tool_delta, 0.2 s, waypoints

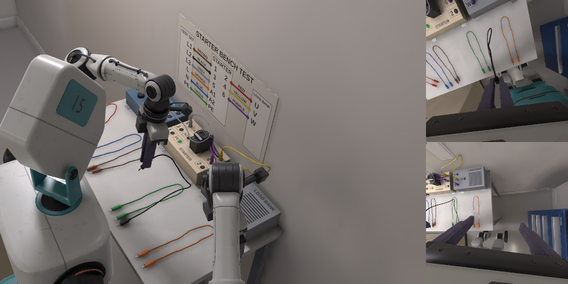R 115 904 669, 10 96 26, 39 20 -90, 128. L -99 997 964, -14 99 -6, 36 0 -93, 13. Base. Camera 1309, 7 68 73, 100 -10 0

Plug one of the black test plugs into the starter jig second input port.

R500500500 L490495446501518507487 B500500500
